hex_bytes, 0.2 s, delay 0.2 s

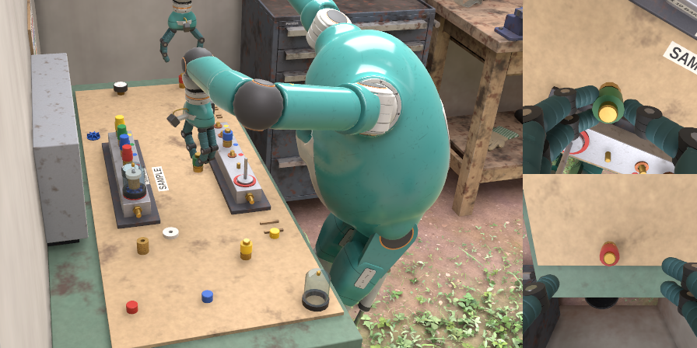R -214 852 2118, -1 100 0, -94 -1 -33, 90, tips 0 -54 146, 12 53 147, -12 53 147. L -112 835 1446, 0 100 -1, -64 0 77, 18, tips 0 19 145, 12 -17 146, -12 -16 147. Base. Camera 973, 2 52 85, 100 -5 0

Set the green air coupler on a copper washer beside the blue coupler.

8008008008027FF7F249380080080080080080080080080057B8C777880A802390F99800800800800800800800800800800800800
